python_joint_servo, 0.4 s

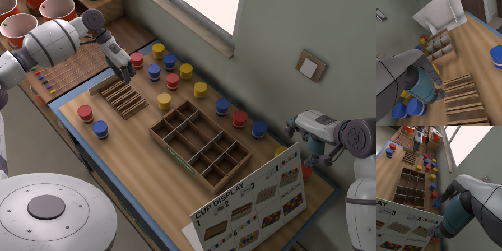R joints 141 73 -78 105 112 -79 -14, 653 -359 389, 0 0 -100, 64 77 0, 48, tips 22 11 153, 22 104 155, 8 55 93. L joints 118 55 -83 73 129 -83 -81, 788 353 131, 0 -11 -99, 10 99 -11, 2, tips 21 -42 153, 24 -75 155, 9 -54 93. Torso joints 333. Camera 112 -285 1169, 49 24 -84, 48 -88 2
right.servo_j([2.453, 1.279, -1.366, 1.830, 1.957, -1.386, -0.244])
right.gripper.move(0.048)
right.move_thumb(0.022, 0.011, 0.153)
right.move_index(0.022, 0.104, 0.155)
right.move_middle(0.008, 0.055, 0.093)
left.servo_j([2.063, 0.967, -1.457, 1.267, 2.257, -1.445, -1.421])
left.gripper.move(0.002)
left.move_thumb(0.021, -0.042, 0.153)
left.move_index(0.024, -0.075, 0.155)
left.move_middle(0.009, -0.054, 0.093)
torso.move(0.333)

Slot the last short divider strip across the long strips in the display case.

right.servo_j([2.453, 1.279, -1.366, 1.828, 1.957, -1.387, -0.244])
right.move_index(0.022, 0.105, 0.155)
right.move_middle(0.008, 0.055, 0.092)
left.servo_j([2.053, 0.956, -1.459, 1.038, 2.253, -1.581, -1.605])
left.move_index(0.023, -0.074, 0.155)
